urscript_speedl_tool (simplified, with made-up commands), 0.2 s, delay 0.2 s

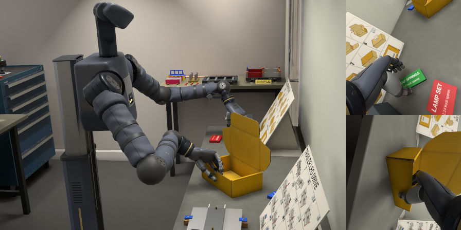R 124 694 1515, 43 67 -61, 78 6 62, 0, tips 15 40 124, 20 56 126, 5 53 125, -13 50 122, -27 50 109. L 266 677 2012, 0 100 0, -53 0 85, 64, tips 15 -7 124, 21 -86 125, 4 -86 126, -12 -87 122, -27 -89 109. Base. Camera 736, -2 28 96, 100 6 0

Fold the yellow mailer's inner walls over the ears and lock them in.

right: speedl(in_tool([0.000, 0.000, 0.000, 0.00, 0.00, 0.00]), a=5)
right: rq_move(202)
right: set_thumb([-0.003, -0.036, 0.000])
right: set_index([-0.001, 0.033, -0.006])
right: set_middle([0.000, 0.038, -0.001])
right: set_ring([0.005, 0.036, -0.003])
right: set_little([-0.002, 0.055, 0.000])
left: speedl(in_tool([0.000, 0.000, 0.000, 0.00, 0.00, 0.00]), a=5)
left: rq_move(85)
left: set_thumb([0.000, 0.000, 0.000])
left: set_index([0.000, 0.000, 0.000])
left: set_middle([0.000, 0.000, 0.000])
left: set_ring([0.000, 0.000, 0.000])
left: set_little([0.000, 0.000, 0.000])
set_base([0.000, 0.000, 0.00])
